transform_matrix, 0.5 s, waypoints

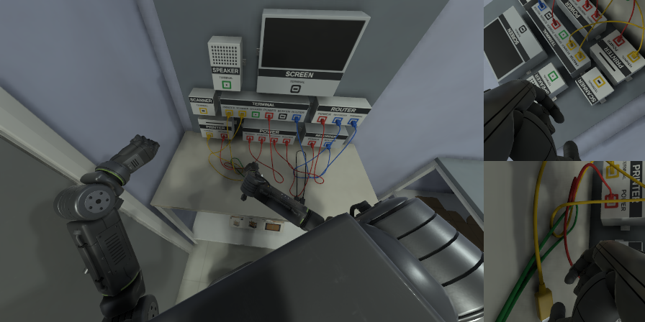R 474 -273 874, 10 -63 -77, 99 15 0, 14, tips 14 21 90, 14 58 92, 6 37 62, -8 34 56, -18 33 50. L 539 98 1179, 98 5 -18, -5 100 0, 14, tips 14 -21 90, 14 -58 91, 5 -37 62, -8 -34 55, -18 -33 50. Base. Head -25 52. Camera 121 -32 1516, 56 -26 -79, -42 -91 0
right matrix: -0.111 0.989 0.097 0.474 0.760 0.147 -0.634 -0.273 -0.641 0.003 -0.768 0.874; gripper: 0.014; thumb: 0.014 0.021 0.090; index: 0.014 0.058 0.092; middle: 0.006 0.037 0.062; ring: -0.008 0.034 0.056; little: -0.018 0.033 0.050
left matrix: -0.176 -0.052 0.983 0.539 -0.011 0.999 0.051 0.098 -0.984 -0.002 -0.176 1.179; gripper: 0.014; thumb: 0.014 -0.021 0.090; index: 0.014 -0.058 0.091; middle: 0.005 -0.037 0.062; ring: -0.008 -0.034 0.055; little: -0.018 -0.033 0.050
base: 0.000 0.000 0.000
head: -0.434 0.908

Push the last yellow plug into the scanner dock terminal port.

right matrix: -0.020 1.000 0.020 0.471 0.768 0.028 -0.640 -0.276 -0.640 0.002 -0.768 0.876; ring: -0.008 0.034 0.055
left matrix: -0.177 -0.052 0.983 0.539 -0.011 0.999 0.051 0.098 -0.984 -0.002 -0.177 1.179; ring: -0.008 -0.035 0.054
